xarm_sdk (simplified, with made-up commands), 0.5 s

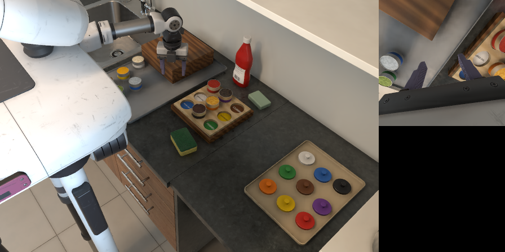R 667 264 108, 0 0 -100, 71 -71 0, 68. Base. Camera 52 -574 951, 43 51 -75, 77 -63 1
arm.set_servo_cartesian([666.9, 263.9, 107.6, 179.7, 0.1, 44.9])
arm.set_gripper_position(529)
base.move(0.0, 0.0, 0.0)

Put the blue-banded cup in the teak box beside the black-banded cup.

arm.set_servo_cartesian([580.4, 354.6, 79.8, 179.8, 0.3, 44.9])
